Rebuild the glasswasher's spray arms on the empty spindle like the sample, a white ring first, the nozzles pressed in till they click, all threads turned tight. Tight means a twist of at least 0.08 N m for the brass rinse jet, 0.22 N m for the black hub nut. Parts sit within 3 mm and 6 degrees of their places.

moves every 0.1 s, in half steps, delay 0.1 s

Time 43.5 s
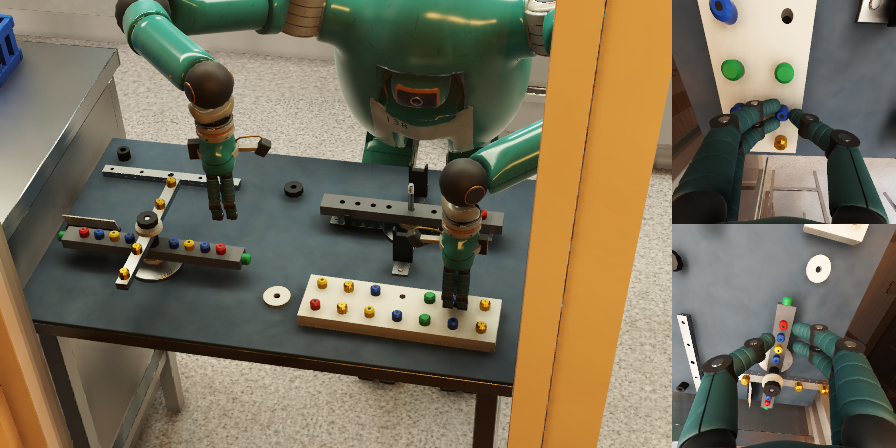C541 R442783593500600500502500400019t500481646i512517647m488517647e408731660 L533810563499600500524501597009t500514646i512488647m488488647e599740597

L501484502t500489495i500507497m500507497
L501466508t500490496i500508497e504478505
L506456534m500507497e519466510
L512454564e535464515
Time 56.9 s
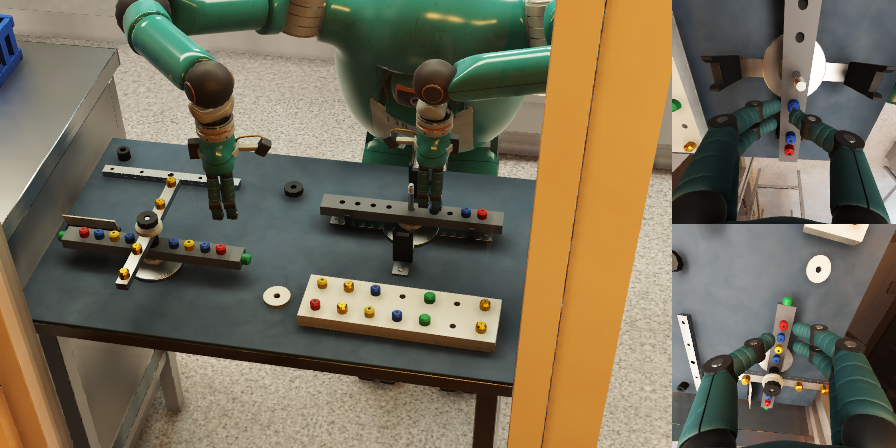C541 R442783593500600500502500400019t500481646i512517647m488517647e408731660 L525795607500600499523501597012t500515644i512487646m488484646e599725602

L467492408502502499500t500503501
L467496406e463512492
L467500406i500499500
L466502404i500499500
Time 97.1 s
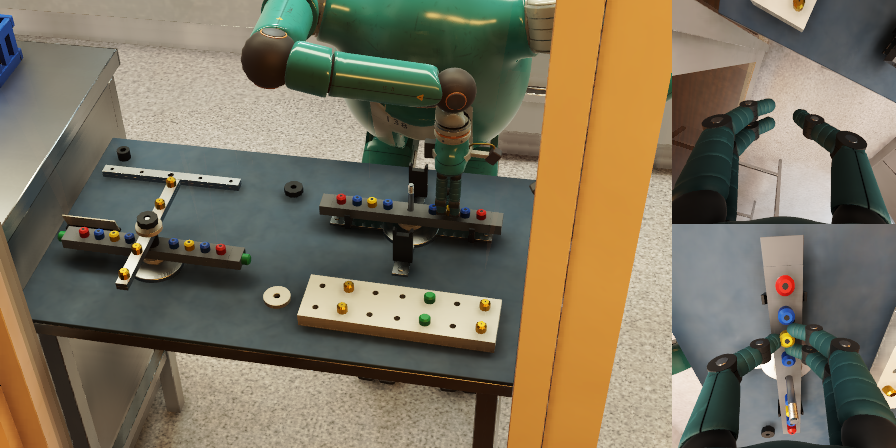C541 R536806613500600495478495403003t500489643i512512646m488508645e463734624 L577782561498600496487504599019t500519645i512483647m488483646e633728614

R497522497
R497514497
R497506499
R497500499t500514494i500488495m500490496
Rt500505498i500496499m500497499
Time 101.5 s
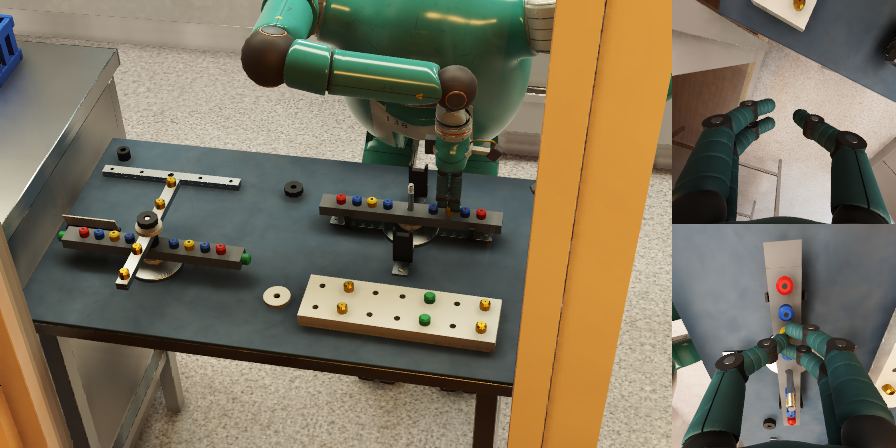C541 R536803613500600500478500402000t500497642i512510647m488502644e463733624 L577782561498600496487503599019t500519645i512483647m488483646e633728614

R497530499t500510495i500485493m500493497
R497530499t500506497i500488494m500496498
Rt500501500i500491496m500499500
Rt500498502i500495498m500503501
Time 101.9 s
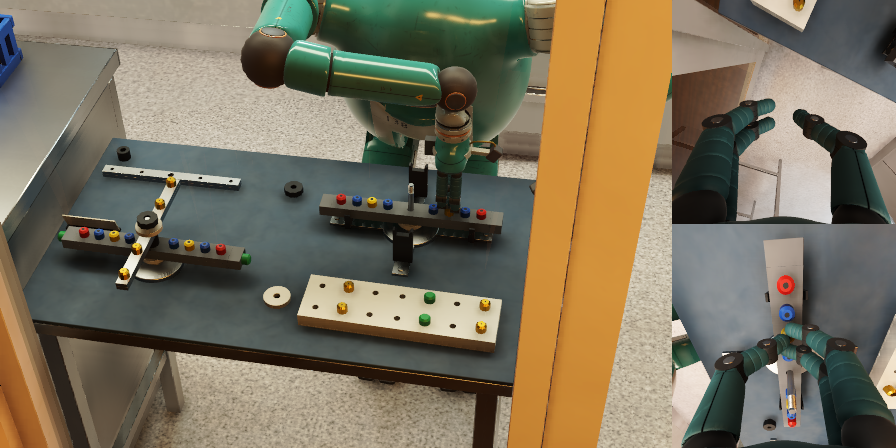C541 R536804613500600500478500402000t500497641i512509647m488501643e463733624 L577782561498600496487503599019t500519645i512483647m488483646e633728614

Rm500503502
R497522499t500498502
R497504499t500495502i500500499m500507503
R497480499501498502500t500487503i500508500m500515504
R489444500500494500500t500482503i500512500m500520503
R473416503500490500500i500512500m500516502e475452519
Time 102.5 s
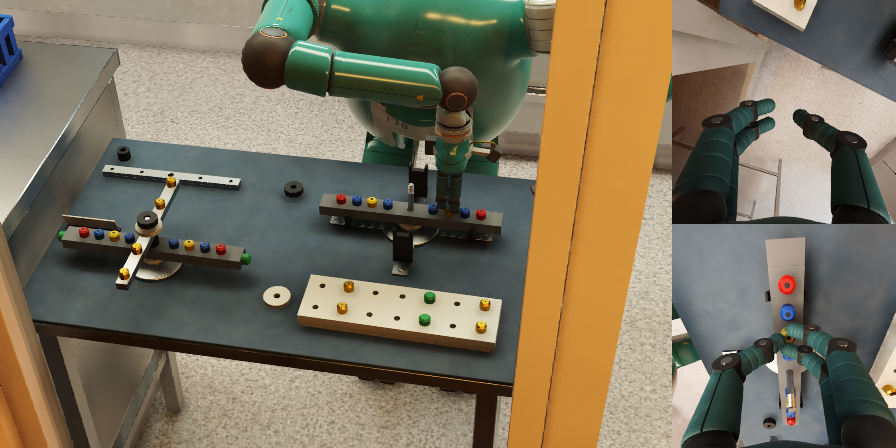C541 R536801613499600501479501402006t500488644i512512646m488510646e462731625 L577782560498600496487503599019t500519645i512483647m488483646e633728614

R444424509500488500500
R417448512500488500500
R399474514500488500500m500502500
R393492516502488499500
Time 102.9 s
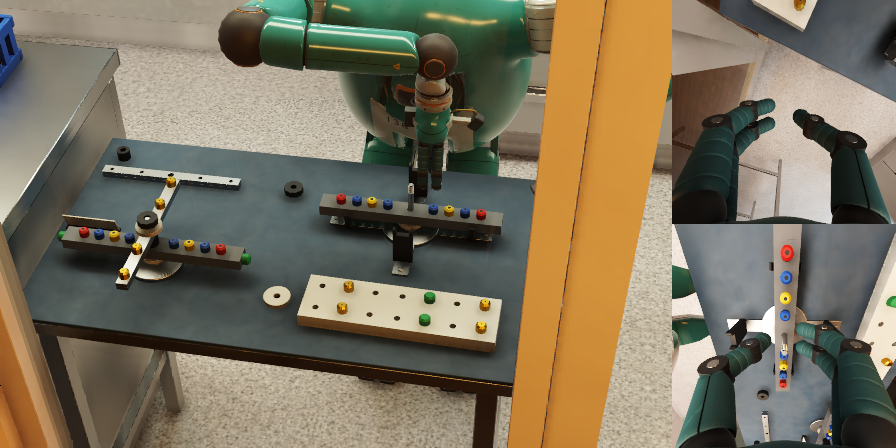C541 R522787615500600500487500401028t500477646i512522646m488522647e446725631 L577782560498600496487503599019t500519645i512483647m488483646e633728614

R392500517503486501500
R392500517501486502500e405504557
R390500518501488502500e407504567
R390500518500488500500e413510573
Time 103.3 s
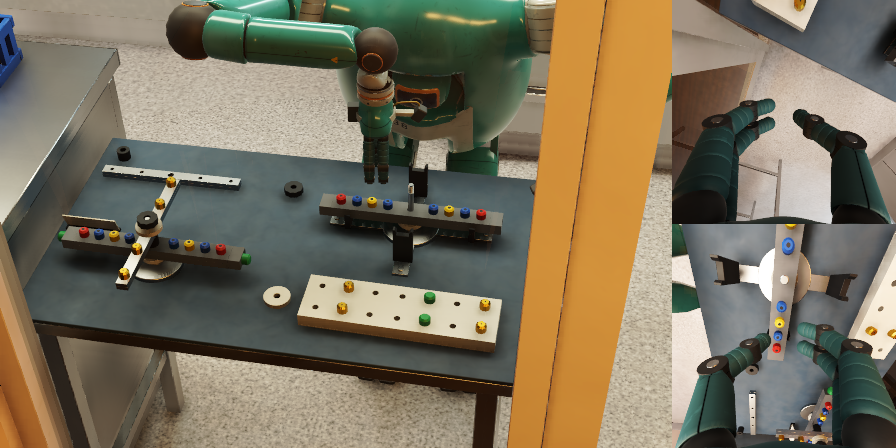C541 R499786618500600500497500400029t500477646i512523646m488522647e425727643 L577782560498600496487503599019t500519645i512483647m488483646e633728614

R392500517500486500500e419514577
R392498517501486502500e426510584
R390500520501488502500e434510589
R392500523501488502500e438512596
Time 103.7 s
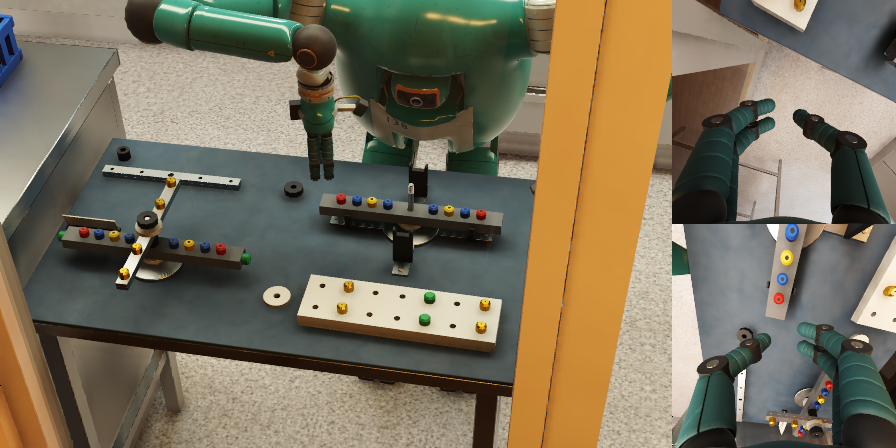C541 R475786622500600500507500400029t500477646i512523646m488522647e408729661 L577782560498600496487503599019t500519645i512483647m488483646e633728614

R393500527500488500500e449510601
R394500531502486499500
R396500537501486502500
R398500540501488502500
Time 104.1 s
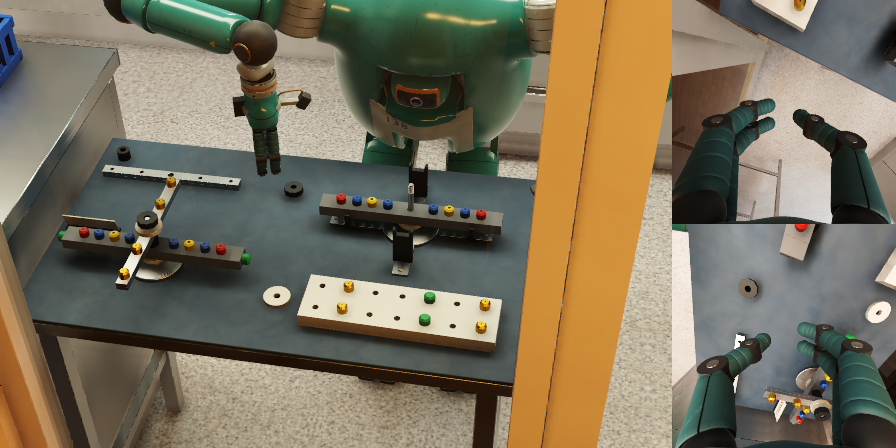C541 R452786628500600501517501401029t500477646i512523646m488522647e398732683 L577782560498600496487503599019t500519645i512483647m488483646e633728614

R400500546501488502500
R402498552500486500500
R405498557500486500500
R409500560501486502500
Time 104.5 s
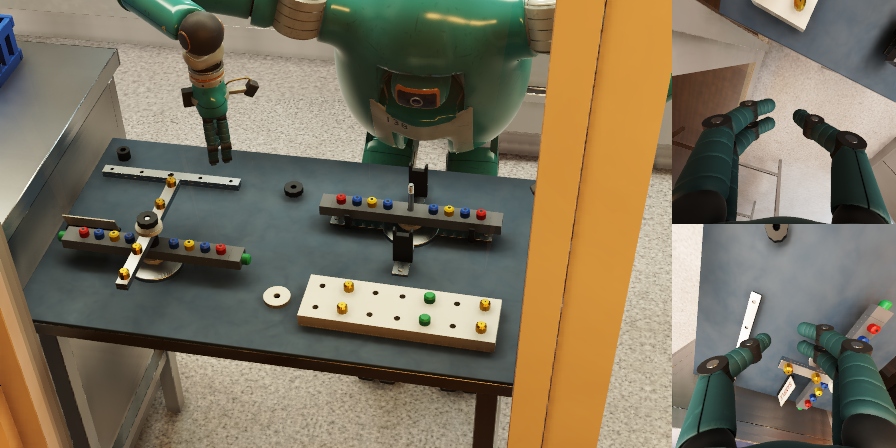C541 R430786638500600500526500403029t500477646i512523646m488522647e396733707 L577782560498600496487503599019t500519645i512483647m488483646e633728614

R410500564501486502500
R411500567500488500500e520508593
R415498570500488500500e522514588
R418498574501486502500
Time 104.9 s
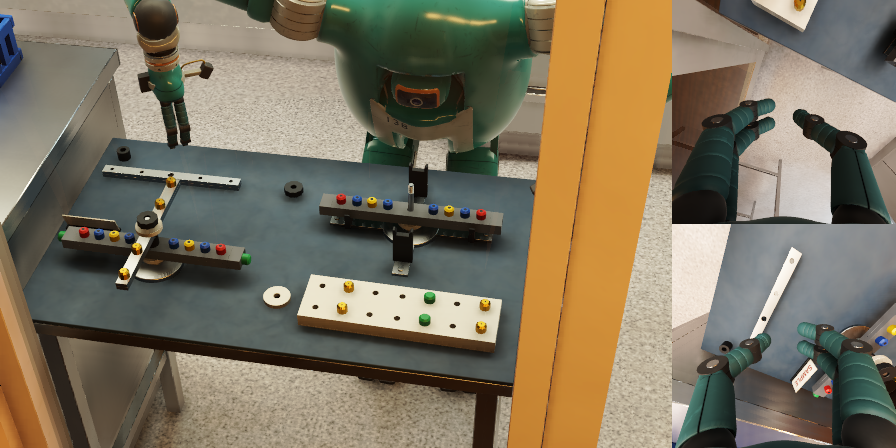C541 R411786651500600500535500406029t500477646i512523646m488522647e400734728 L577782560498600496487503599019t500519645i512483647m488483646e633728614

R419500577503486501500
R420502575503486501500
R423516572500486500500e528512556
R433536564500488500500
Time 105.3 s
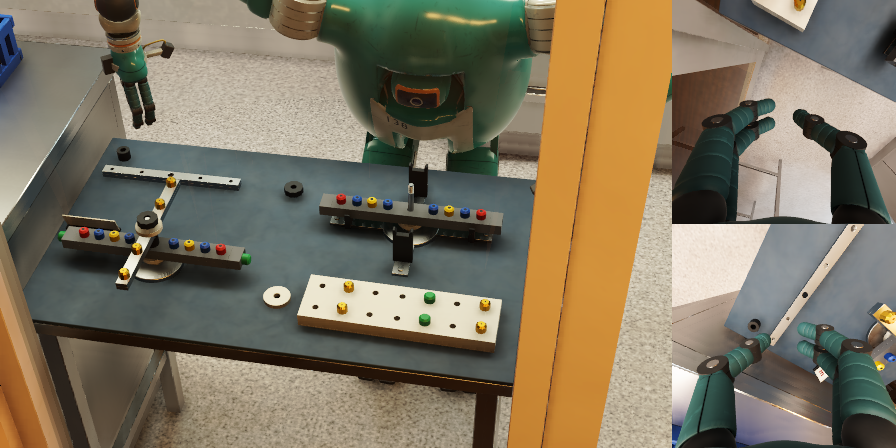C541 R393786667500600501544501410029t500477646i512523646m488522647e406736742 L577782560498600496487503599019t500519645i512483647m488483646e633728614

R452558544501488502500
R469574528501488502500
R486570514501490502500
R494558506500494500500e498510501
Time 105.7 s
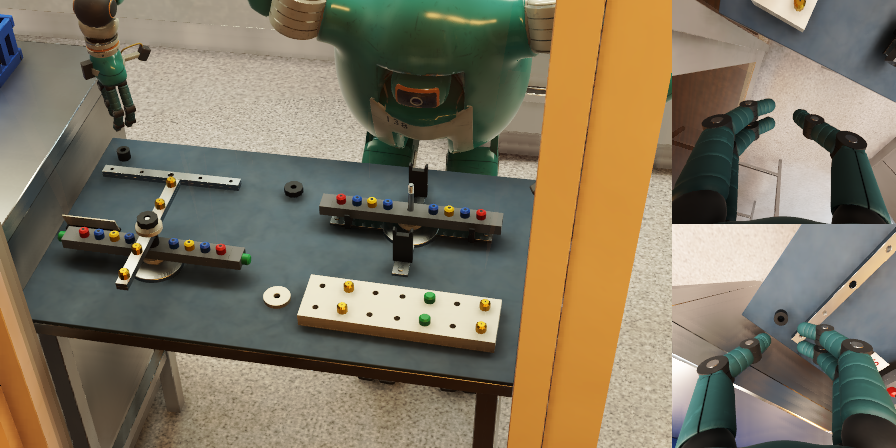C541 R384799676500600501552501414029t500477646i512523646m488522647e409736747 L577782560498600496487503599019t500519645i512483647m488483646e633728614

R499536503500496500500e497508499
R500518500
R499508498
R499504498
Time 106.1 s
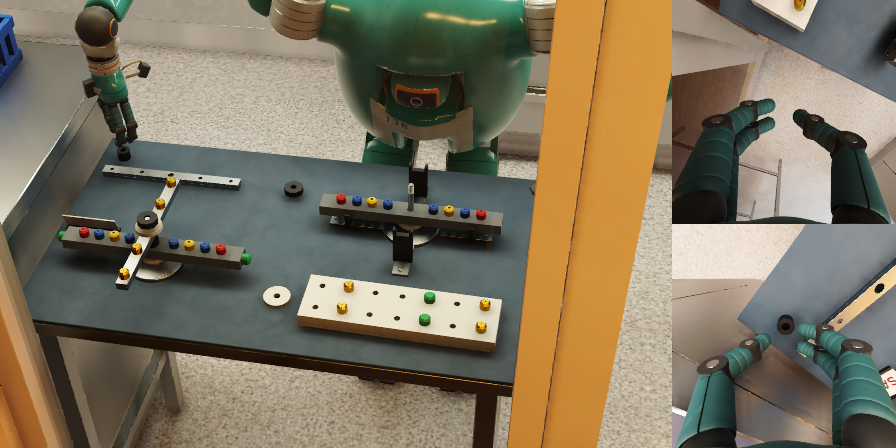C541 R383806677500600501554501416029t500477646i512523646m488522647e409737746 L577782560498600496487503599019t500519645i512483647m488483646e633728614

hold
hold
hold
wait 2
R501518502
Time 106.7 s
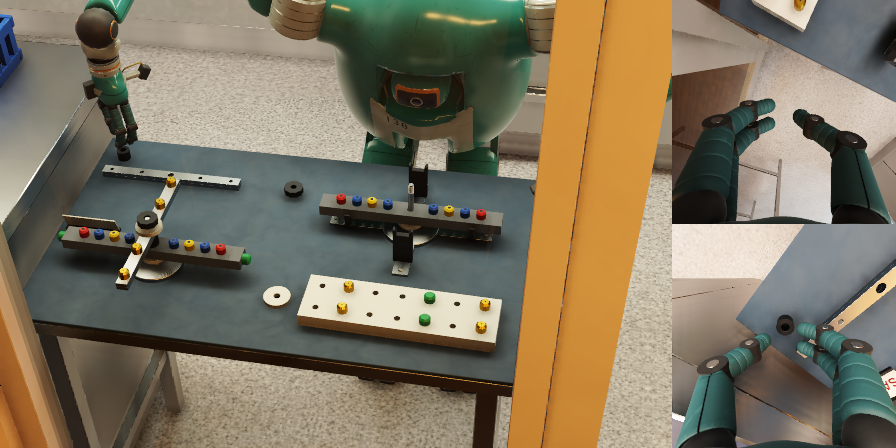C541 R383806677500600501554501416029t500477646i512523646m488522647e409737746 L577782560498600496487503599019t500519645i512483647m488483646e633728614

R501538502498500501500
R503544501
R503538501t500505500i500496500m500496500
R500526500t500506500i500495500m500495500
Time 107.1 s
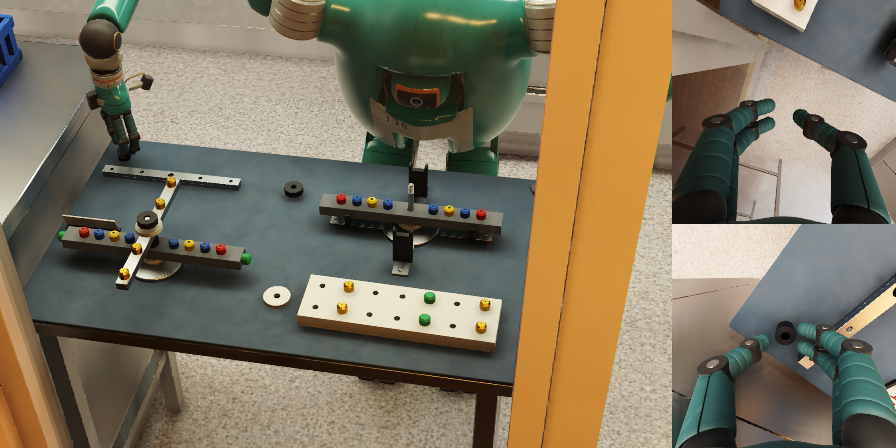C541 R384814677499600500554501416027t500477646i512522646m488522647e408737746 L577782560498600496487503599019t500519645i512483647m488483646e633728614

R500512500m500495500
R500504500t500506500i500495500m500495500
Rt500506500i500495500m500495500
Rt500501500i500498500m500499500
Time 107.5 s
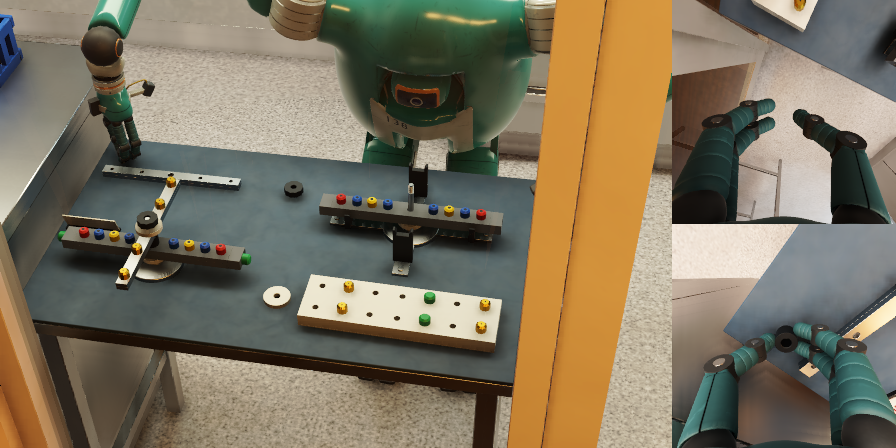C541 R384816677499600500554501416017t500483646i512517647m488517647e408737745 L577782560498600496487503599019t500519645i512483647m488483646e633728614

Rt500505498i500497499m500496499
Rt500510495i500493497m500492497
Rt500514494i500491496m500489496
R500498500
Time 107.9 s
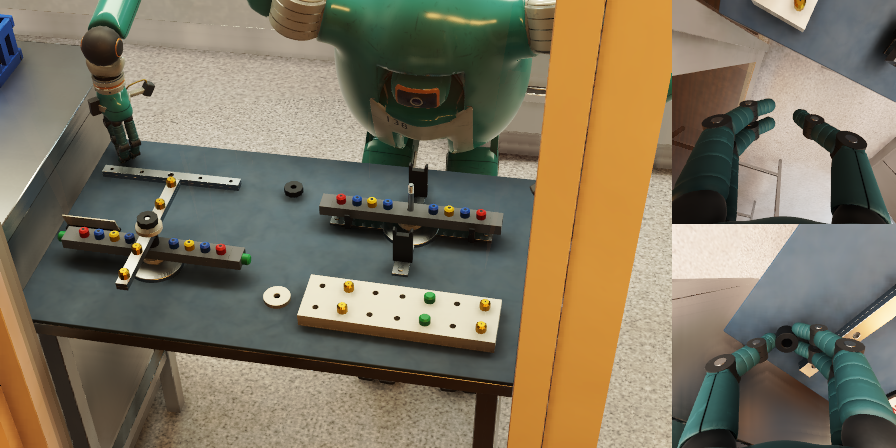C541 R384816677499600500554500416014t500485645i512516646m488517647e408737745 L577782560498600496487503599019t500519645i512483647m488483646e633728614

R500482500500502500500i500490497m500489496e502506506
R501462497500504500500i500491497e505504507
R509436490500508500500e504500505
R521418482500510500500e501494497
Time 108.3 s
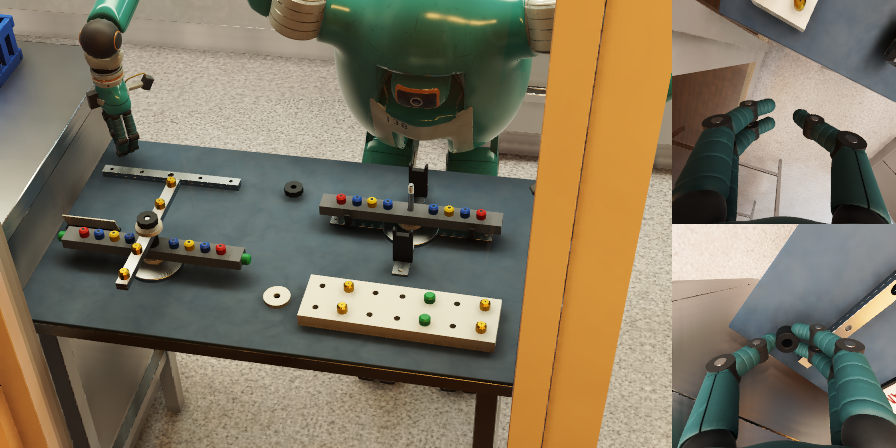C541 R384808676499600500551500414014t500485645i512516646m488516647e409738746 L577782560498600496487503599019t500519645i512483647m488483646e633728614

R539418465499512498500e493492486
R553430452501514497500e481494471
R563444439502514499500e473492454
R570458433500514500500e470494445
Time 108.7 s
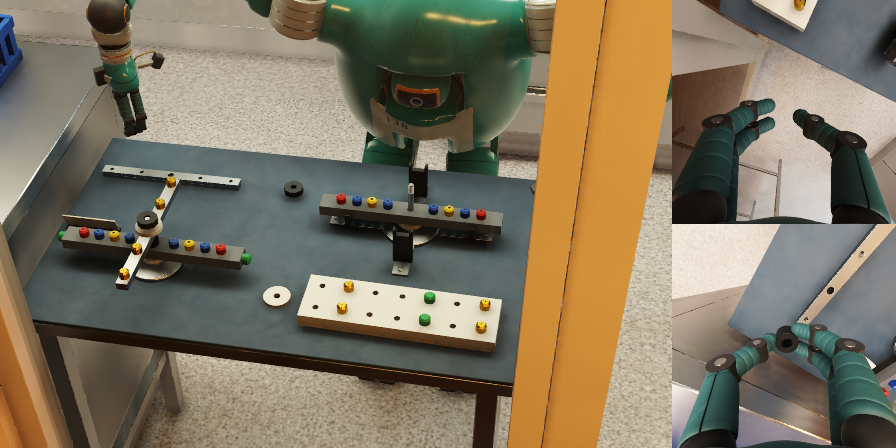C541 R395792666500600500542500409014t500485645i512516646m488516647e405736741 L577782560498600496487503599019t500519645i512483647m488483646e633728614

R575470429500516500500
R576478427500516500500
R578486426499514498500
R578492426499514498500
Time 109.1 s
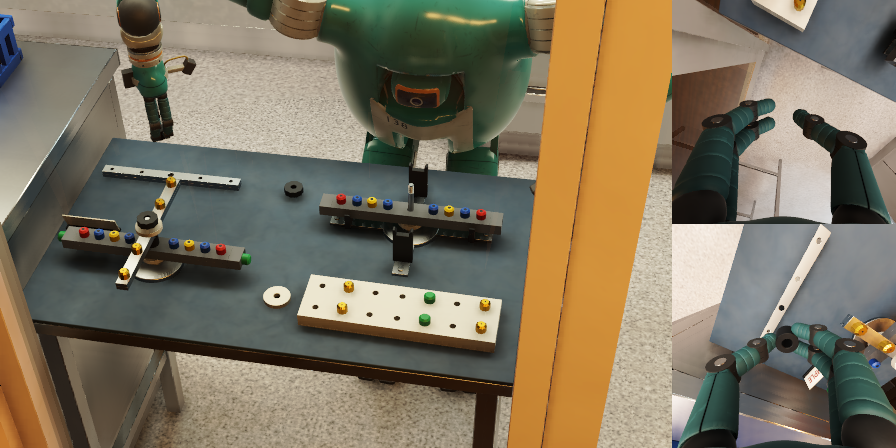C541 R411787651499600500532501405014t500485645i512516646m488516647e399734725 L577782560498600496487503599019t500519645i512483647m488483646e633728614

R577496428500514500500
R578498428500516500500
R582500431499516498500
R586500436499514498500
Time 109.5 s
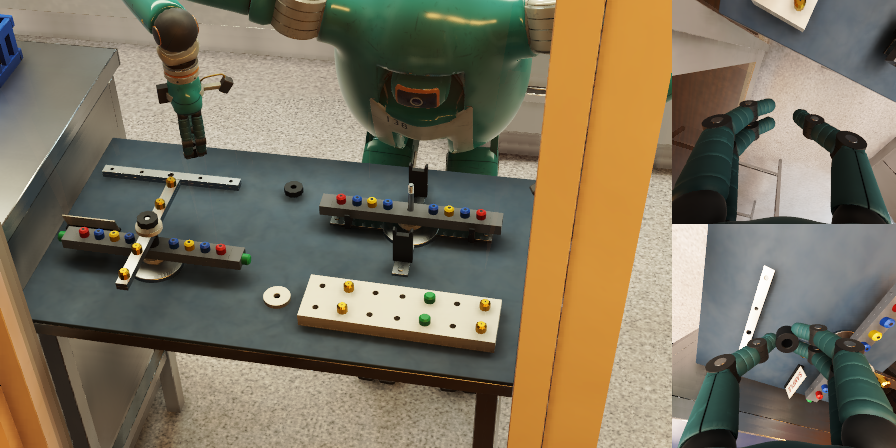C541 R429787636499600501522501402014t500485645i512516646m488516647e396733703 L577782560498600496487503599019t500519645i512483647m488483646e633728614

R590500443497514499500
R595500450498514501500e515492399
R597500457500516500500
R600498465500516500500
